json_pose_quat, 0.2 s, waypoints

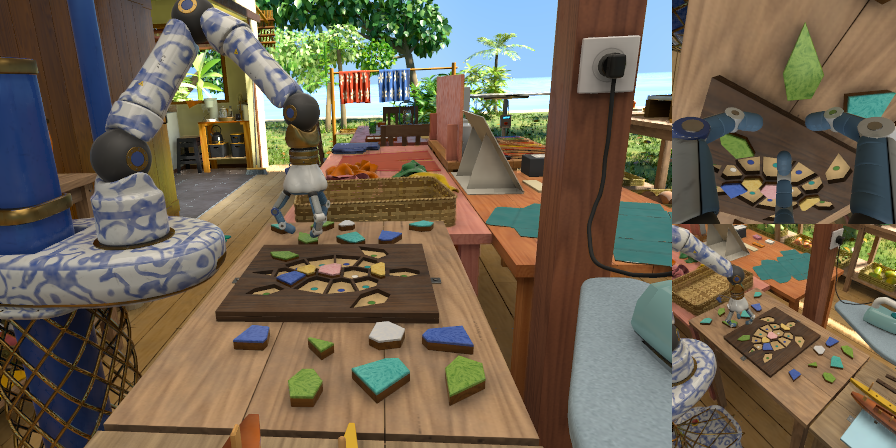R 418 55 48, -1 -1 -100, 100 2 -1, 52, tips 0 -34 134, 30 17 135, -29 17 135. Base. Camera 579 -893 348, -10 95 -28, 99 9 -4
{"arm": {"position": [0.418, 0.055, 0.048], "rotation": [0.001, 0.702, 0.713, -0.006], "gripper": 0.052, "thumb": [0.000, -0.034, 0.134], "index": [0.030, 0.017, 0.135], "middle": [-0.029, 0.017, 0.135]}, "base": [0.000, 0.000, 0.000]}

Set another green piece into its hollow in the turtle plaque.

{"arm": {"position": [0.413, 0.101, 0.039], "rotation": [0.000, 0.701, 0.713, -0.001], "thumb": [0.000, -0.034, 0.135], "index": [0.030, 0.018, 0.135], "middle": [-0.030, 0.017, 0.135]}}
